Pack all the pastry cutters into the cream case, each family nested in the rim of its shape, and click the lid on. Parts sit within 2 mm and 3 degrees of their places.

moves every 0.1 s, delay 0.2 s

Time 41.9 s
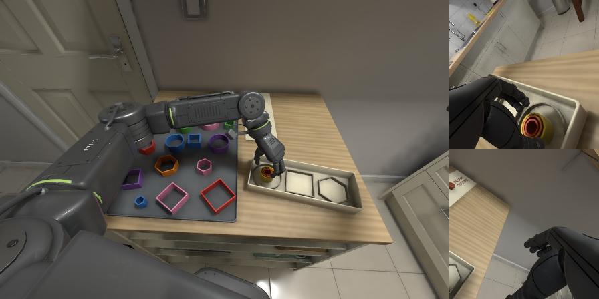C551 R602555309499600500531500595081t513490603i518589604m503590605r489590602l476588586e613509213 L527616328500600500425500566043t513489604i520434605m506433605r492466556l482467550e437573327 E518551

L431494483500486500500t500495500i500503500m500503500r500500499
L429496482499485500500t500502500i500499500m500499500r500500501
L429497482499485501500m500499500
L429498483499485501500
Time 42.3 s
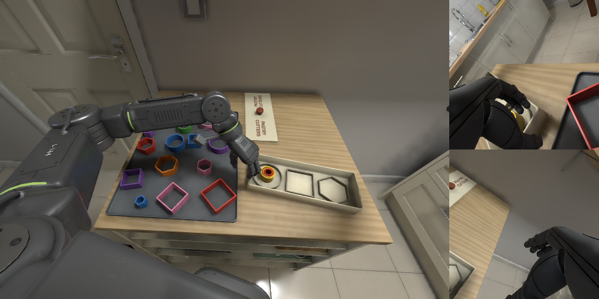C551 R602554309500600500531500595081t513490603i518589604m503590605r489590602l476588586e613509213 L506613323501600501416500554036t513485605i520436605m505436605r492466555l482467550e413571319 E518551

L429499483499485501500
L429500483499485501500
L430501482499485501500
L430502482500485501500
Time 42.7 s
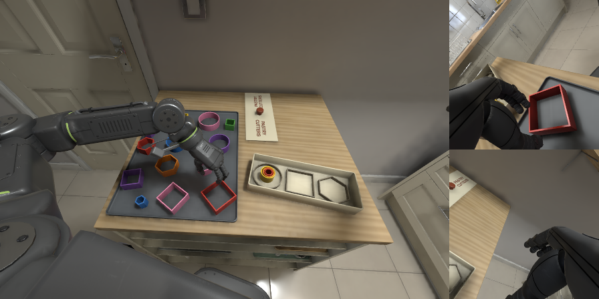C551 R602554309500600500531500595081t513490603i518589604m503590605r489590602l476588586e613509213 L484613318501600501408500538040t513487605i520435605m506434605r492466556l483467550e391564301 E518551

L430504482500485500500
L430505483499486500500
L434507484499486501500
L440508485499487501500
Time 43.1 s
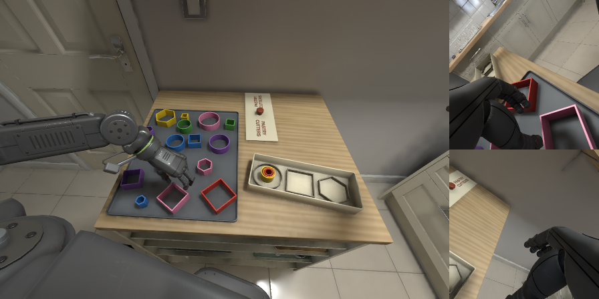C551 R602554309500600500531500595081t513490603i518589604m503590605r489590602l476588586e613509213 L461614313501600501402501522040t513487605i520435605m506434605r492466556l483467550e378551277 E518551

L451511488500489501500
L464512491500493501500
L479509494500496501500
hold
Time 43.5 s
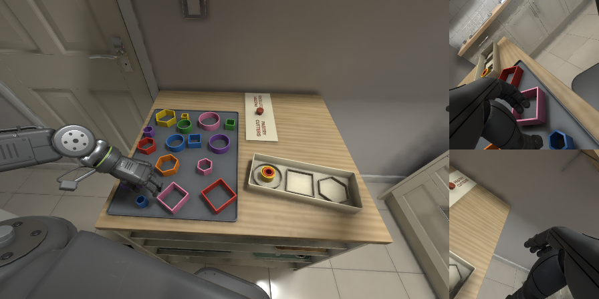C551 R602554309500600500531500595081t513490603i518589604m503590605r489590602l476588586e613509214 L442617308501600500400501508040t513487605i520435605m506434605r492466556l483467550e376541262 E518551

hold
L499500499
hold
hold
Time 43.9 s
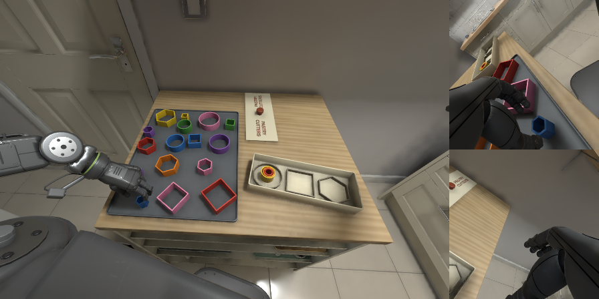C551 R602554309500600500531500595081t513490603i518589604m503590605r489590602l476588586e613509214 L438619307500600500400500506040t513487605i520435605m506434605r492466556l483467550e376540260 E518551

L500505500
L500512500
L500518499
L501520499
L500518499
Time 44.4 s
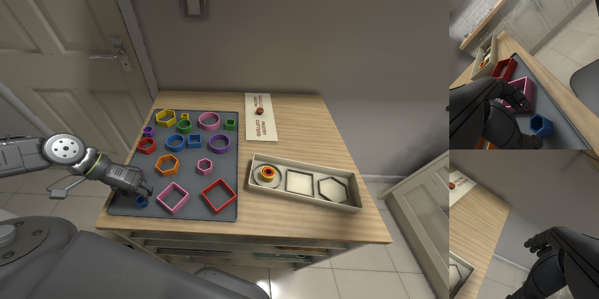C551 R602554309500600500531500595081t513490603i518589604m503590605r489590602l476588586e613509214 L438623308500600500400500506040t513487605i520435605m506434605r492466556l483467550e376541262 E518551

L500514499
hold
hold
hold
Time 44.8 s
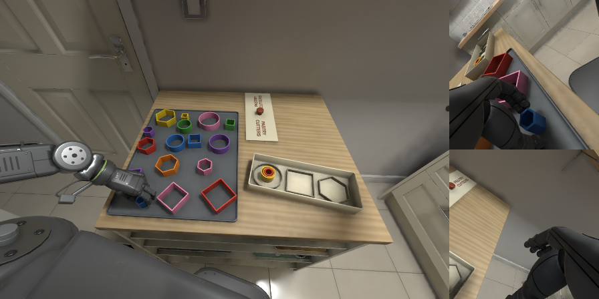C551 R602554309500600500531500595081t513490603i518589604m503590605r489590602l476588586e613509214 L438627308500600500400500506040t513487605i520435605m506434605r492466556l483467550e376543265 E518551

L500500499
hold
L500500499
hold
hold
L501499498
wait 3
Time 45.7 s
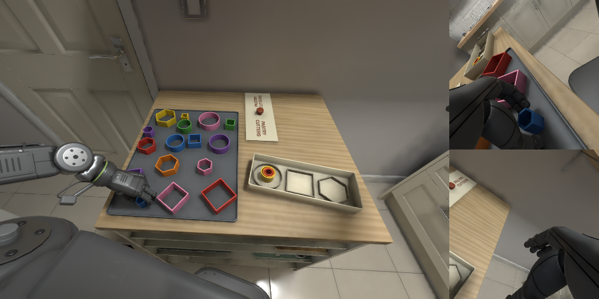C551 R602554309500600500531500595081t513490603i518589604m503590605r489590602l476588586e613509214 L439627307500600500400500506040t513487605i520435605m506434605r492466556l483467550e376543265 E518551

Lt500497500i500503500m500503500
Lt500495500i500505500m500505500
Lt500495500m500505500
Lt500495500i500505500m500505500
Lt500495500i500505500m500505500
Lt500495500i500505500m500505500
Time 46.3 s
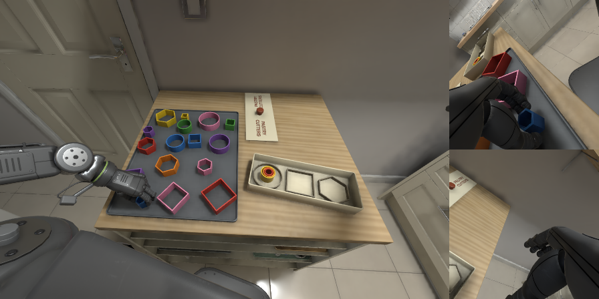C551 R602554309500600500531500595081t513490603i518589604m503590605r489590602l476588586e613509214 L439627307500600500400500506030t513482605i520439605m505439605r492466556l483467550e376543265 E518551

Lt500495500i500505500m500505500
Lt500498500i500501500m500501500
Lt500493498i500502499m500502499r500500499
Lt501488497i499504499m500505498r500500497l500500498
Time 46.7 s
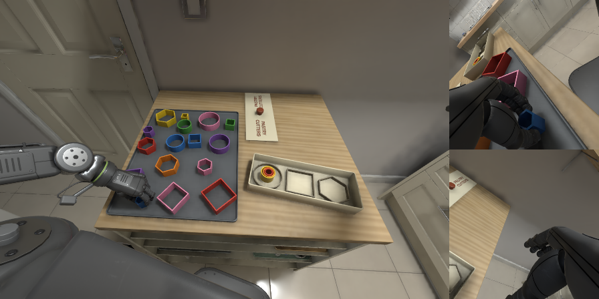C551 R602554309500600500531500595081t513490603i518589604m503590605r489590602l476588586e613509214 L439627307500600500400500506023t513480605i520444606m506444606r492466556l483467550e376543265 E518551

L500498499t501486496i499506498m499506497
L500489499l500500498
L503478499t501486496i499507498m499507497r500500498l500500498
L514469500m500507498r500500498
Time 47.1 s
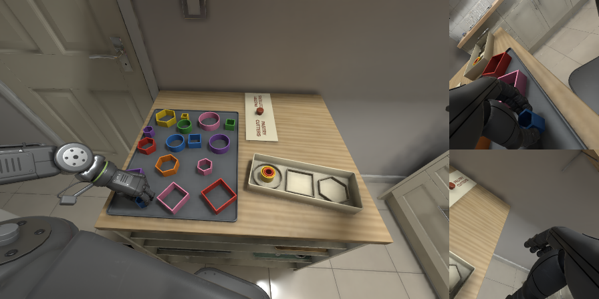C551 R602554309500600500531500595081t513490603i518589604m503590605r489590602l476588586e613509214 L439627307500600500400500506022t513478604i520444605m505443605r492466553l482467548e376543264 E518551

L528466501500501500500r500500498l501500498
L547471502500502500500
L561479504r499500498l500499498
L570487504500503499500
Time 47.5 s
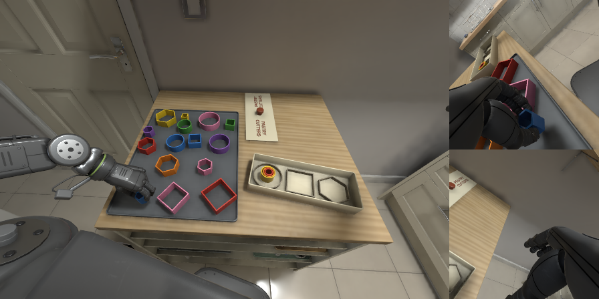C551 R602554309500600500531500595081t513490603i518589604m503590605r489590602l476588586e613509214 L444618308499600500400499506021t513477604i520444605m505443605r492466551l483467546e376542265 E518551

L573491504500503499500r500500498l500500498
L575493504
L575494504500502499500r500499499l500499499
L576495504501502499500
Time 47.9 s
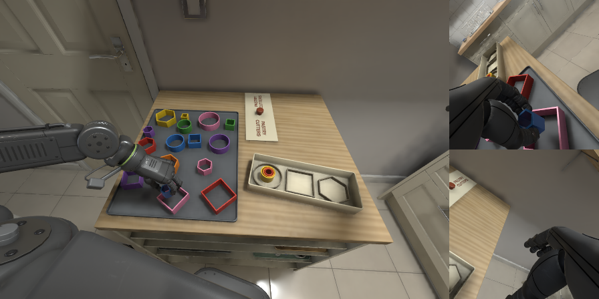C551 R602554309500600500531500595081t513490603i518589604m503590605r489590602l476588586e613509214 L466613310499600499400499510021t513477604i520444605m505443605r492466549l482466544e380555285 E518551

L576496505501503499500
L576497504
L576497504501503499500r500499499
L576498504
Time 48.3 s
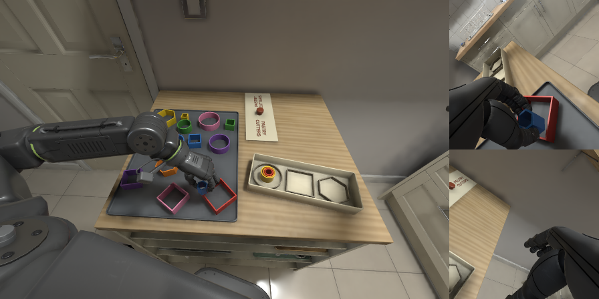C551 R602554309500600500531500595081t513490603i518589604m503590605r489590602l476588586e613509213 L491612311499600500401499513021t513477604i520444605m505443605r492465548l482465543e398572307 E518551

L576498503500503499500
L576499504500503499500
L575500504500503500500
L575501504501503500500
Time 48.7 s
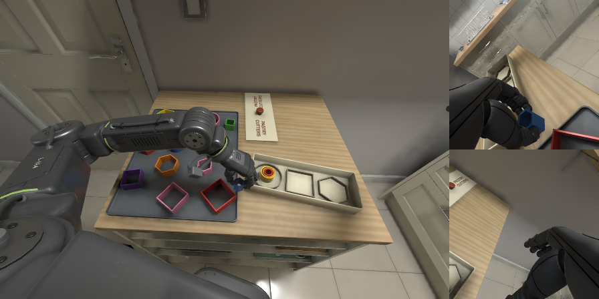C551 R602554309500600500531500595081t513490603i518589604m503590605r489590602l476588586e613509213 L515611313500600499401500515021t513477604i520444605m505443605r492465547l482465543e423581321 E518551

L575501504501503500500
L575502504501503499500
L574502504501503499500
L574503504501503499500
